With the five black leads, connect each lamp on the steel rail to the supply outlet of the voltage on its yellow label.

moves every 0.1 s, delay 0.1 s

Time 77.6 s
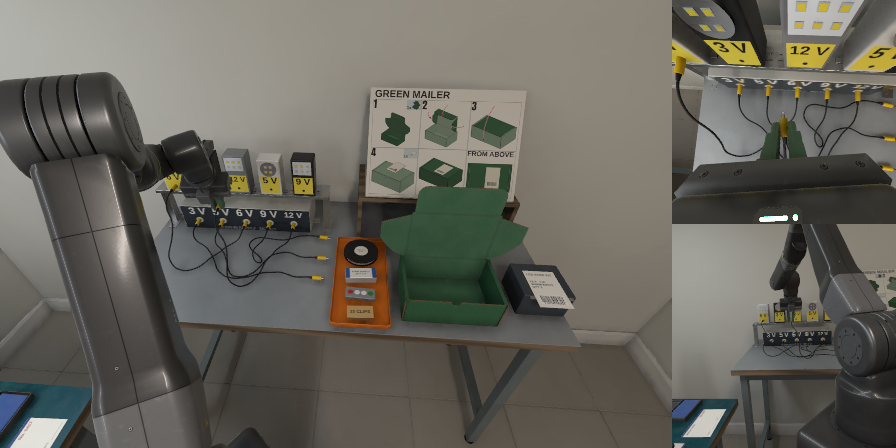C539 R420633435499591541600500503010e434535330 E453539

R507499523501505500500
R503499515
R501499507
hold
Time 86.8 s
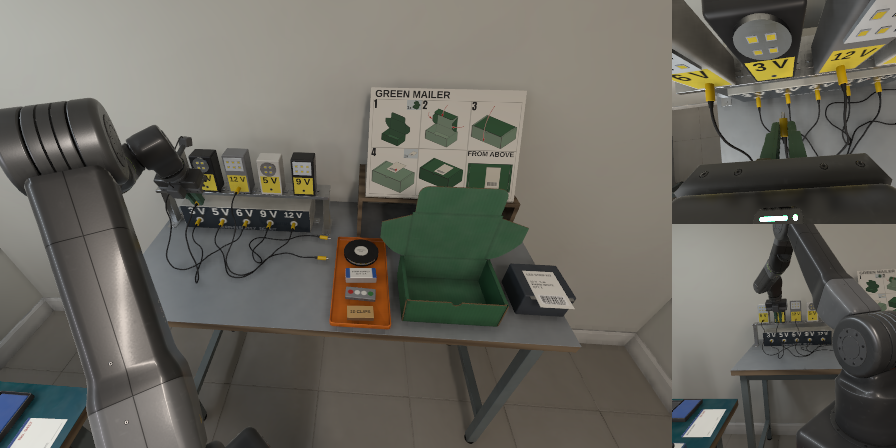C539 R402634440505591540600499490010e423544335 E453539

R500498515
R501499508
hold
hold
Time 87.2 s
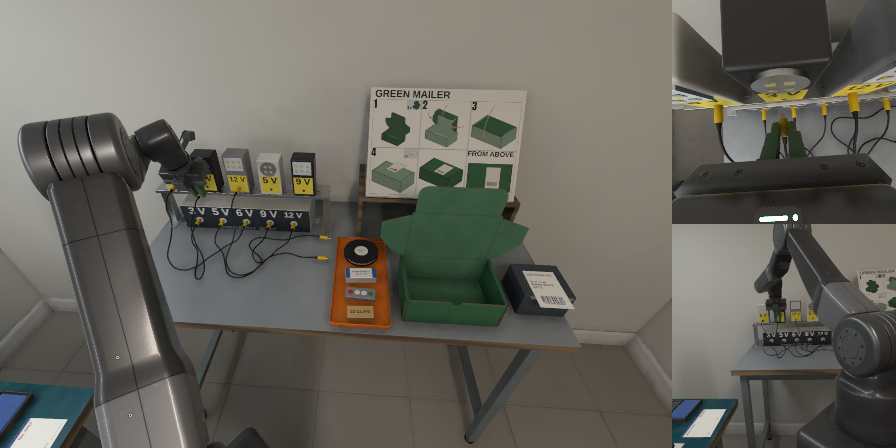C539 R401634448503591541600500493010e422549340 E453539

hold
hold
R502499504500499500500
R504498510
R503499512
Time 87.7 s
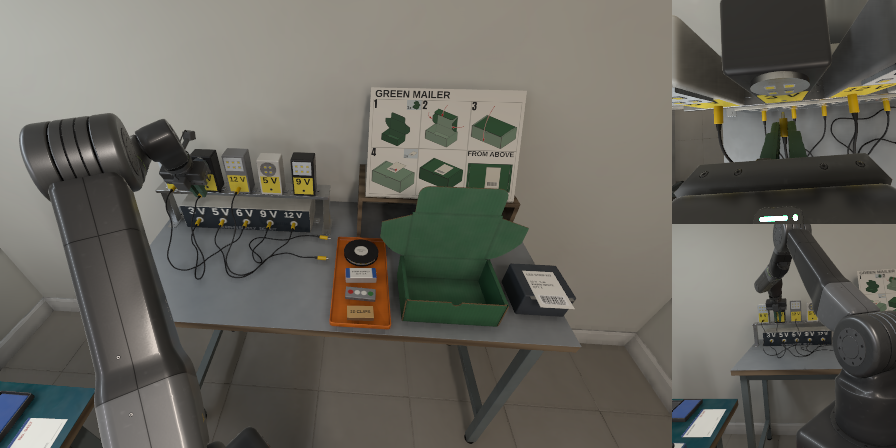C539 R401634449502591541600500493010e422549341 E453539

R501499510
R501498509
R501497510
R501497509
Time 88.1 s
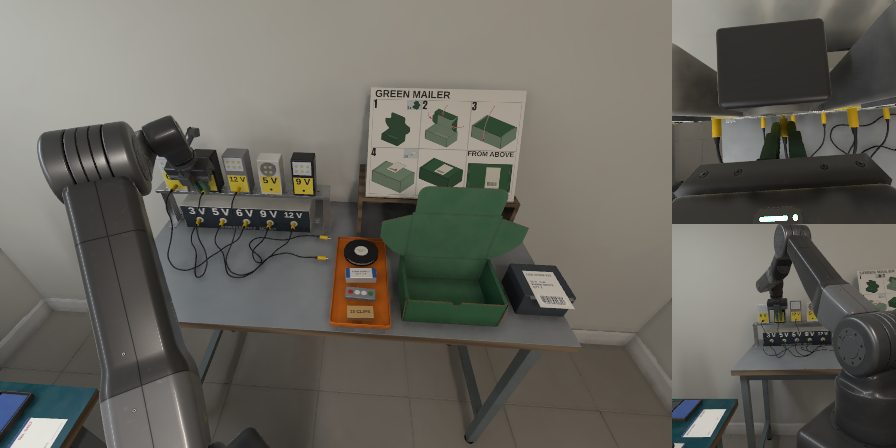C539 R402634453502592540600500494010e422553344 E453539

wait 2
R500498503502500500500
hold
R500498501
R500499499502500500524
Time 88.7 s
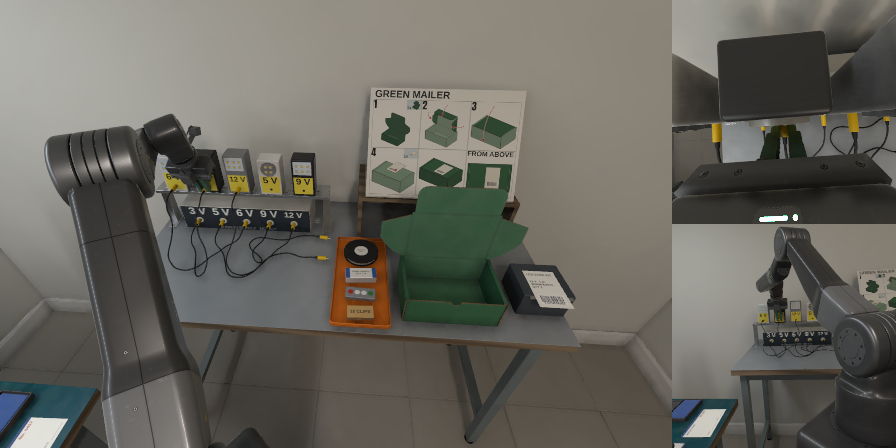C539 R402633455503592540600500493010e422555346 E453539

hold
hold
hold
hold
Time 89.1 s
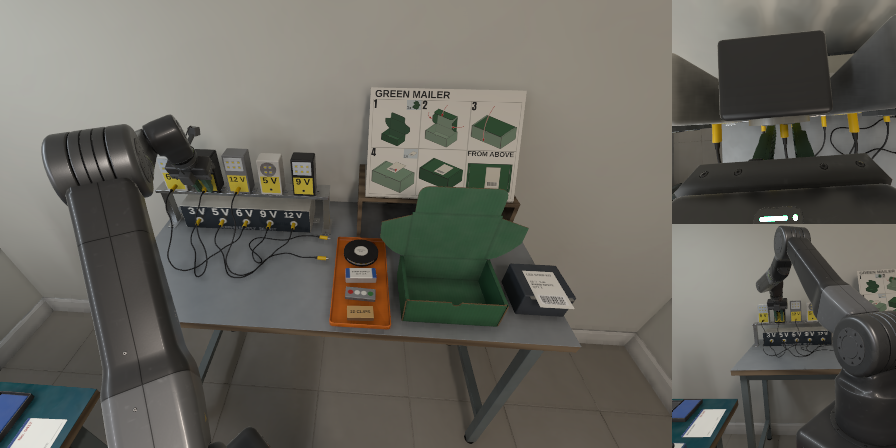C539 R402634455503591541600500493033e422554345 E453539

hold
R500498496
R499493484
R499487470
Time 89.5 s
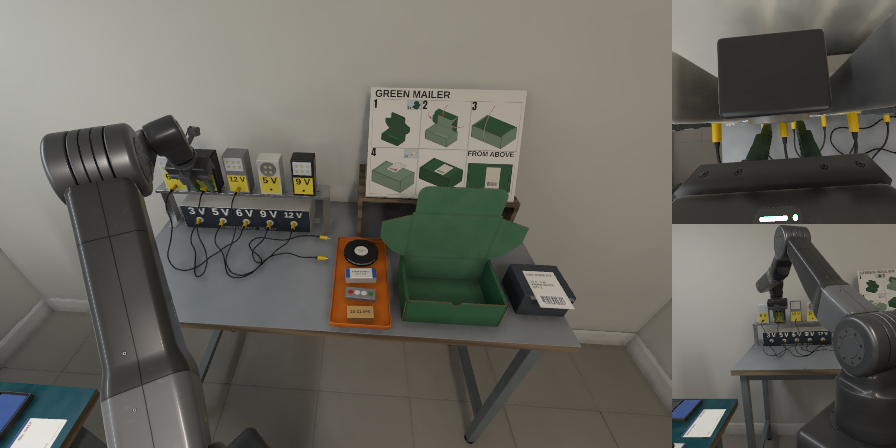C539 R402633454503591541600500493034e422554344 E453539

R499481456501501500500
R503482449501503500500
R517488450500510500500
R533498457500518500500
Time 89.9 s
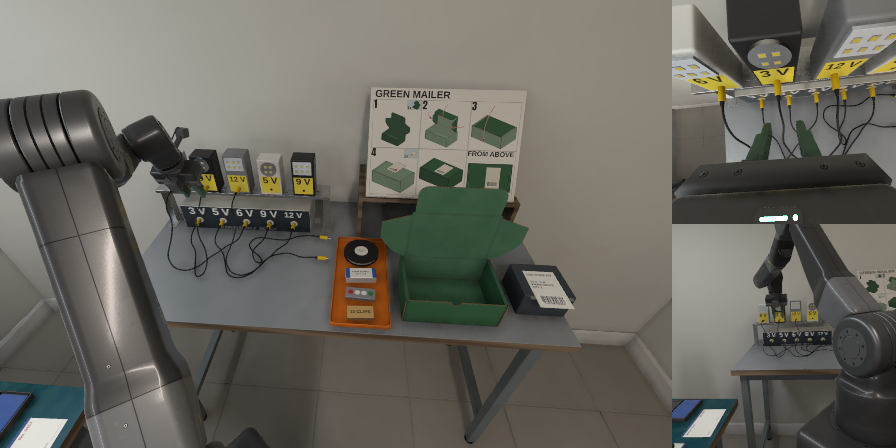C539 R403627435504590542599500490034e425539331 E453539

R544508469500523500500
R550514479499526500500
R551516487499527500500
R552515490500527499500
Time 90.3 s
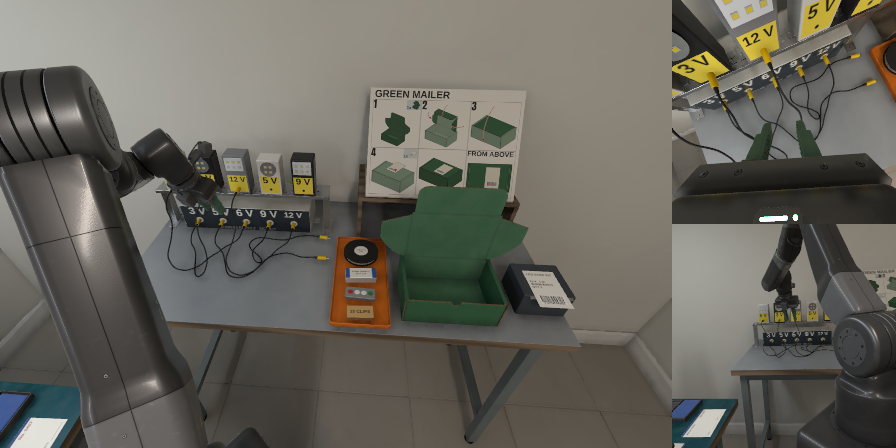C539 R422631423518591538590501456034e430531324 E453539

R552515493500526499500
R551515497500526500500
R551516502500526500500
R551517504500527499500
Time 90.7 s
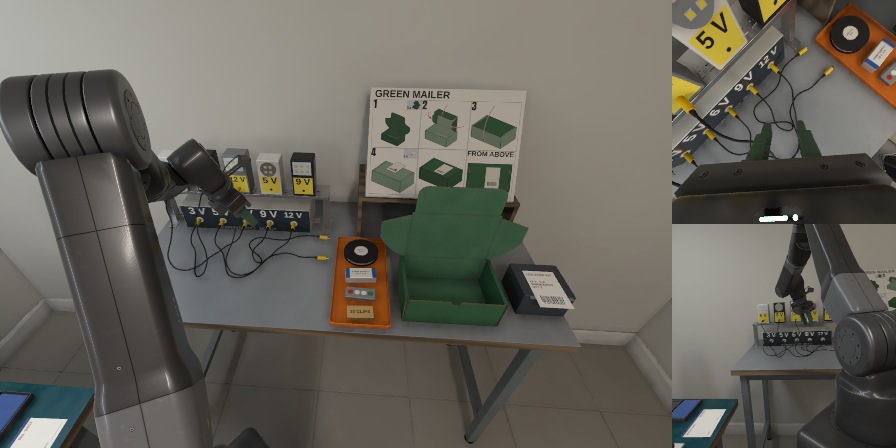C539 R444638422531591528566500424034e436533328 E453539

R549518504500527499500
R547520503500526500500
R546523501500526500500
R545525499500526500500
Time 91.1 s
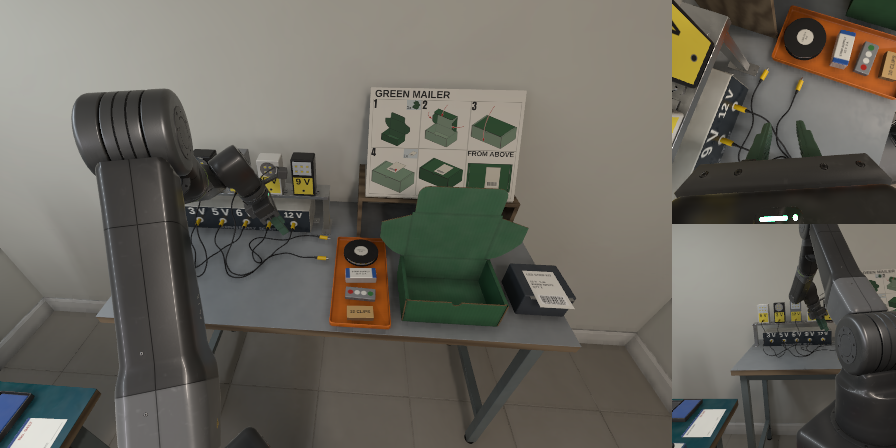C539 R466646424540591513531500405034e442541339 E453539

R544528497500526500500
R541529496500525499500
R533524496500520499500
R523517497501515500500
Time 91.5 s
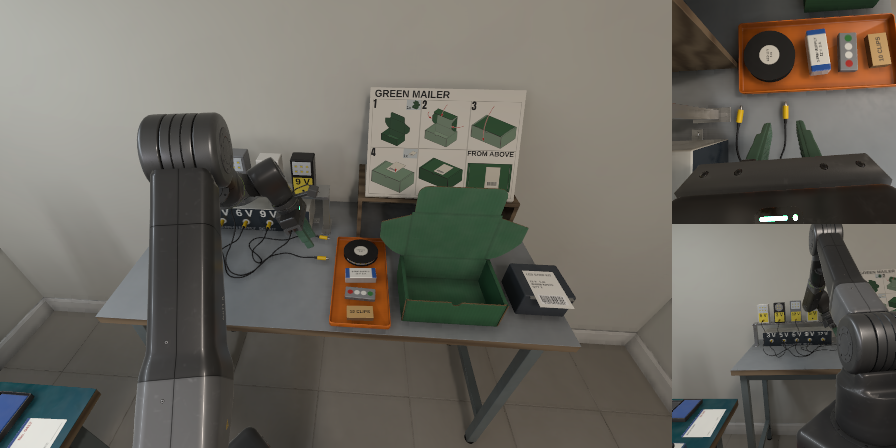C539 R484659423542591496493499400034e450551350 E453539

R512508497501508500500
hold
hold
hold
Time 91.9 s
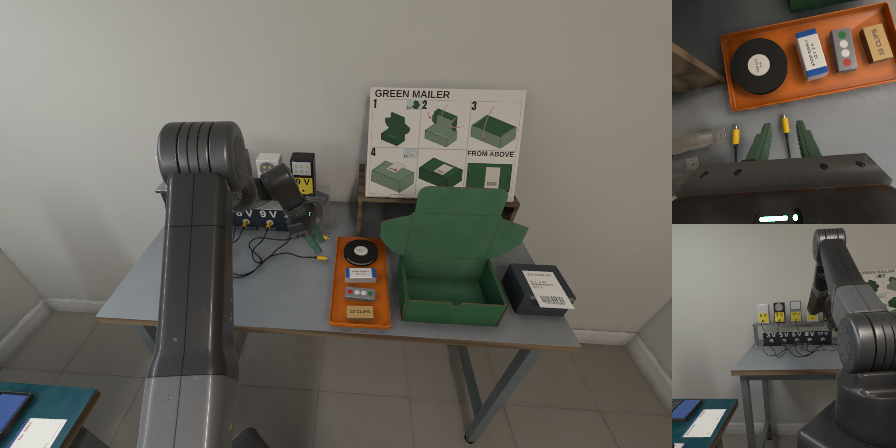C539 R488662422541591493483500401034e453555353 E453539

hold
R500507499500499500500
R501515498500498500500
R501519498500498500500
R501517498500498500500
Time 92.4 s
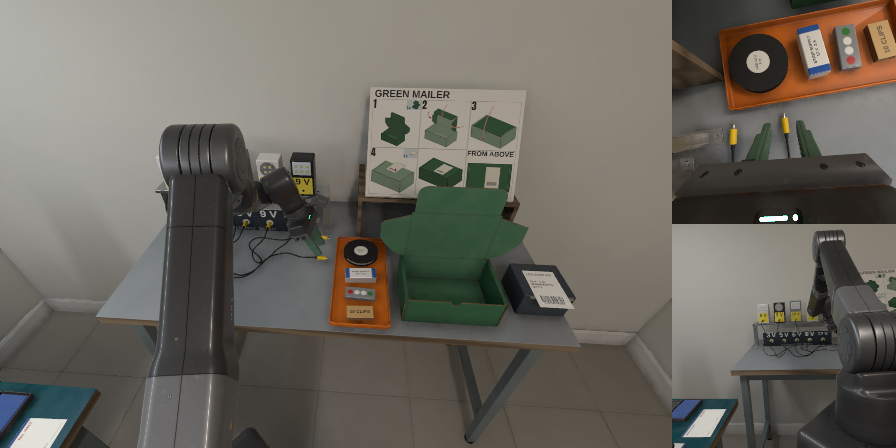C539 R488666422542591493484500401034e453557354 E453539

R501514498
R501510499
R500506499
R500503498
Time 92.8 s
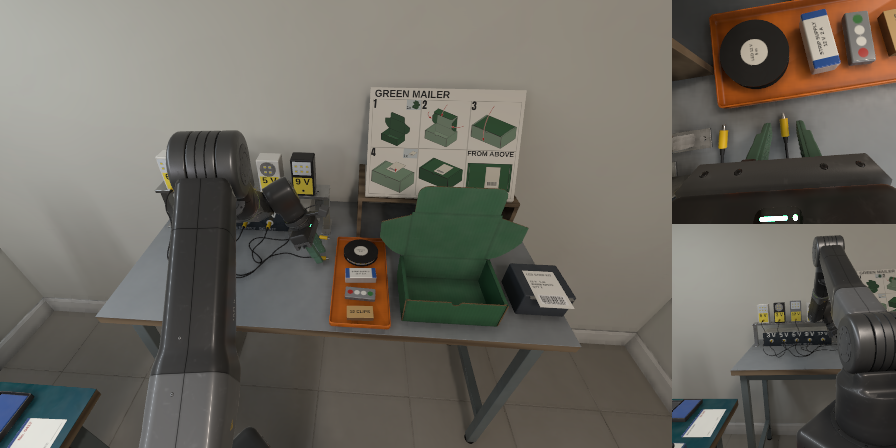C539 R489672422542591494486499401034e453560356 E453539

hold
hold
R500499499500499500466
hold
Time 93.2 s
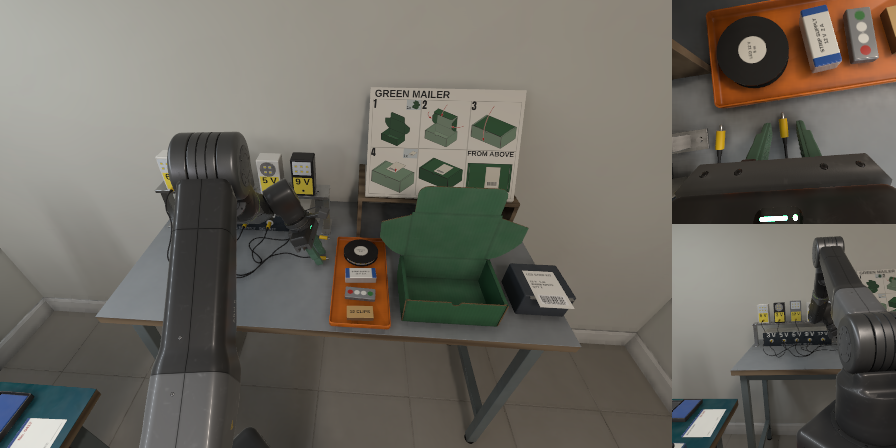C539 R489673422542591494487499401034e453560357 E453539

hold
hold
hold
hold
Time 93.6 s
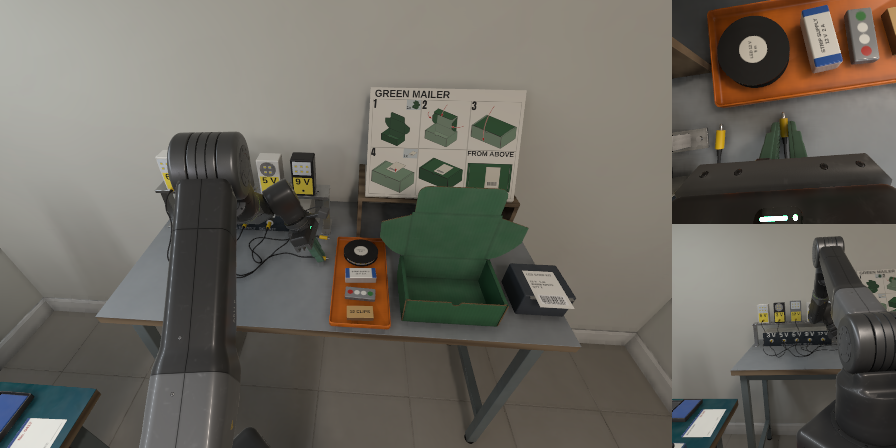C539 R489673422542591494487499401011e453560357 E453539

hold
hold
R498491501501494500500
R497481503501486500500
R495472503500479500500
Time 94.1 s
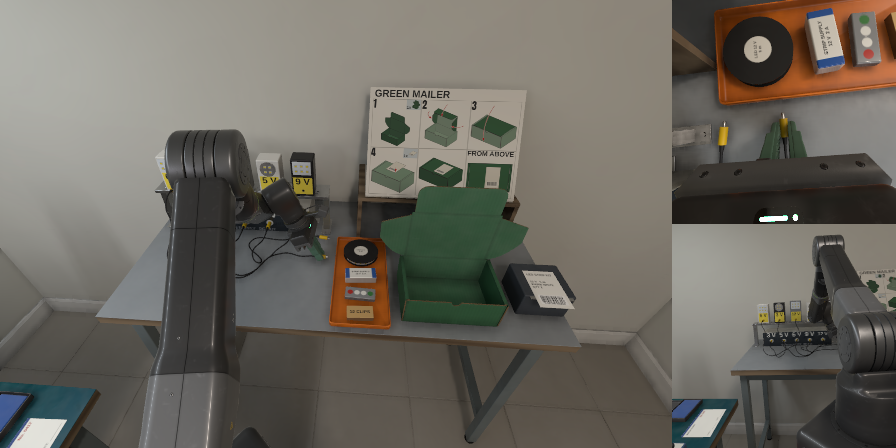C539 R488671423542591497493500400010e453559356 E453539

R493468504500476501500
R490467505500474501500
R488468506500473500500
R485471506500473500500
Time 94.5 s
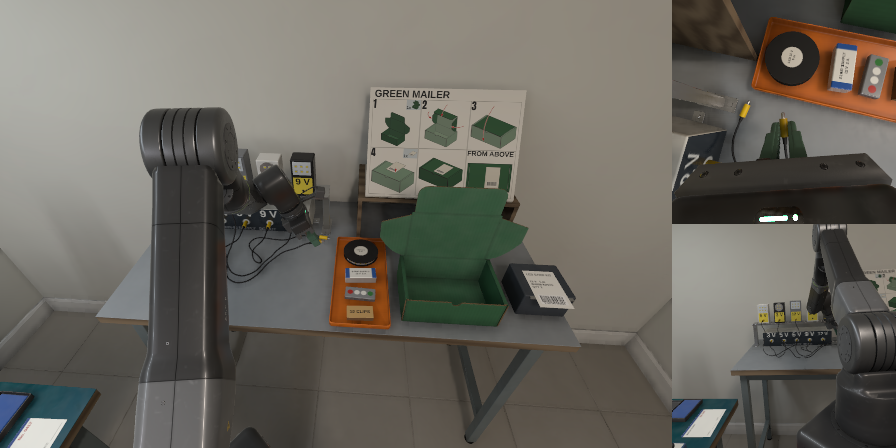C539 R485658425540591512530500405010e452549348 E453539

R482474506500474501500
R478476506500474501500
R475478507500474501500
R472481507500473501500
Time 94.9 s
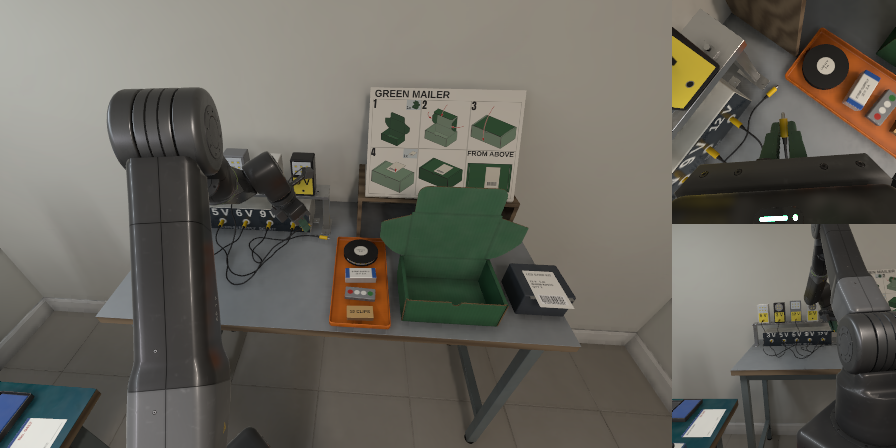C539 R476647428531591527565500424010e451540340 E453539

R469483507500473501500
R468483507500474500500
R467484507499474500500
R467484509499473501500
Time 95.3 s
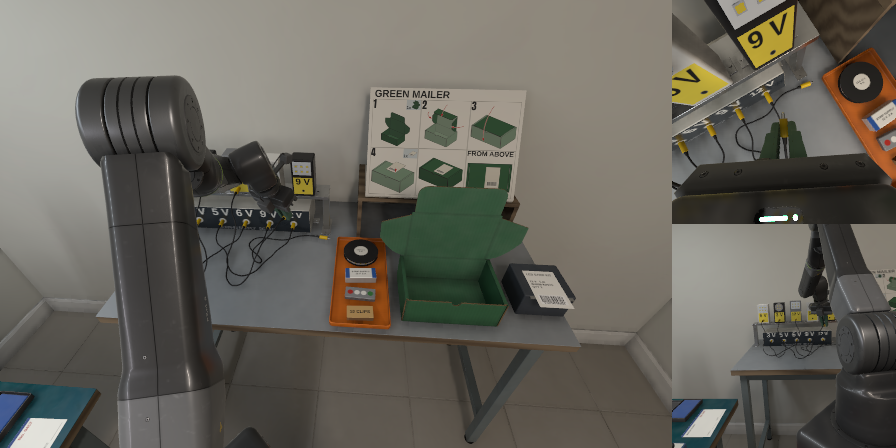C539 R463640432518591536589500455010e448536335 E453539

R468485512500474501500
R475488518500479500500
R483491523500485500500
R492495521500492500500
